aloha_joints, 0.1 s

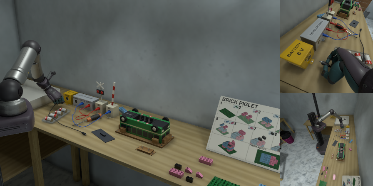R joints -62 68 13 69 -56 61 172, 379 515 32, 25 34 -91, 51 -84 -17, 1, tips 20 35 106, 18 57 108, 7 45 62, -10 43 56, -22 42 51. Torso joints 760. Base. Camera 28 -1599 943, 38 85 -37, 91 -41 0
[-1.086, 1.195, 0.229, 1.196, -0.974, 1.058, 2.997, 0.01, 0.020, 0.035, 0.106, 0.018, 0.057, 0.108, 0.007, 0.045, 0.062, -0.010, 0.043, 0.056, -0.022, 0.042, 0.051, 0.760, 0.000, 0.000, 0.000]

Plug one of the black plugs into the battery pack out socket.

[-1.086, 1.204, 0.227, 1.186, -0.975, 1.053, 2.995, 0.00, 0.021, 0.057, 0.091, 0.023, 0.036, 0.094, 0.007, 0.045, 0.062, -0.010, 0.043, 0.055, -0.021, 0.042, 0.051, 0.760, 0.000, 0.000, 0.000]
